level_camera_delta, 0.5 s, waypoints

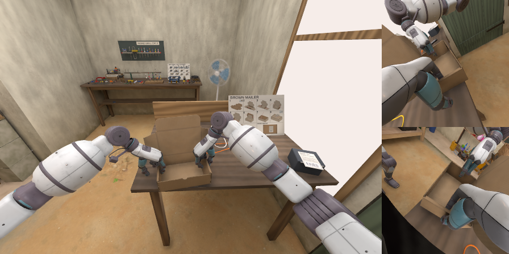R 81 540 513, 21 98 4, -96 21 -19, 0, tips 22 50 152, 23 86 154, 8 56 81. L -179 540 461, 1 100 1, -98 2 -19, 29, tips 21 -23 153, 22 -92 155, 9 -54 93. Base. Head 0 31. Camera 1413, 0 52 85, 100 0 0

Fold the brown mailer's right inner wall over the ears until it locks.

R501499502498501508499t502522491i503478494m500499498 L496511500498500500496t500500500i500507499m499499503 B500500500
